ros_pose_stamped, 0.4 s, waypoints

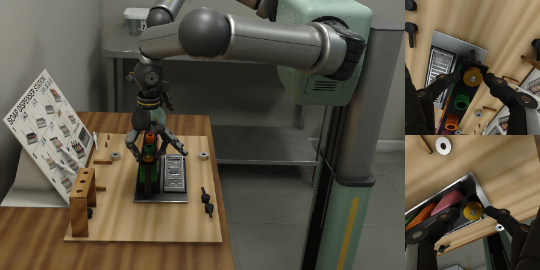R 506 -122 158, 0 0 -100, -44 -90 0, 37, tips 0 -28 145, 23 100 132, 0 26 147, -23 95 136. L 504 127 156, 0 0 -100, 96 28 0, 33, tips 0 26 145, 23 -98 133, 0 -25 146, -23 -100 132. Base. Camera 455 1258 764, -8 -90 -43, -100 6 6
right_pose: {position: {x: 0.5056, y: -0.1223, z: 0.1583}, orientation: {x: 0.974, y: -0.228, z: -0.001, w: 0.001}}
right_gripper: {position: 0.0367}
right_thumb: {thumb_x: 0.0000, thumb_y: -0.0281, thumb_z: 0.1447}
right_index: {index_x: 0.0230, index_y: 0.0997, index_z: 0.1318}
right_middle: {middle_x: 0.0000, middle_y: 0.0263, middle_z: 0.1466}
right_ring: {ring_x: -0.0230, ring_y: 0.0948, ring_z: 0.1358}
left_pose: {position: {x: 0.5044, y: 0.1270, z: 0.1556}, orientation: {x: -0.598, y: -0.801, z: 0.002, w: 0.000}}
left_gripper: {position: 0.0330}
left_thumb: {thumb_x: 0.0000, thumb_y: 0.0260, thumb_z: 0.1448}
left_index: {index_x: 0.0230, index_y: -0.0979, index_z: 0.1333}
left_middle: {middle_x: 0.0000, middle_y: -0.0248, middle_z: 0.1462}
left_ring: {ring_x: -0.0230, ring_y: -0.0999, ring_z: 0.1317}
base: {forward: 0.0000, left: 0.0000, turn_left: 0.000}

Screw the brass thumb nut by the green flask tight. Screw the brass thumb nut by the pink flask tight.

right_pose: {position: {x: 0.5050, y: -0.1230, z: 0.1563}, orientation: {x: 0.978, y: 0.210, z: -0.001, w: 0.001}}
right_gripper: {position: 0.0372}
right_thumb: {thumb_x: 0.0000, thumb_y: -0.0289, thumb_z: 0.1447}
right_index: {index_x: 0.0230, index_y: 0.1027, index_z: 0.1295}
right_middle: {middle_x: 0.0000, middle_y: 0.0262, middle_z: 0.1467}
right_ring: {ring_x: -0.0230, ring_y: 0.1029, ring_z: 0.1296}
left_pose: {position: {x: 0.5041, y: 0.1273, z: 0.1548}, orientation: {x: -0.466, y: -0.885, z: 0.002, w: 0.001}}
left_gripper: {position: 0.0104}
left_thumb: {thumb_x: 0.0000, thumb_y: 0.0192, thumb_z: 0.1438}
left_index: {index_x: 0.0230, index_y: -0.1021, index_z: 0.1302}
left_middle: {middle_x: 0.0000, middle_y: -0.0172, middle_z: 0.1452}
left_ring: {ring_x: -0.0230, ring_y: -0.1031, ring_z: 0.1286}
base: {forward: -0.0001, left: 0.0000, turn_left: 0.000}
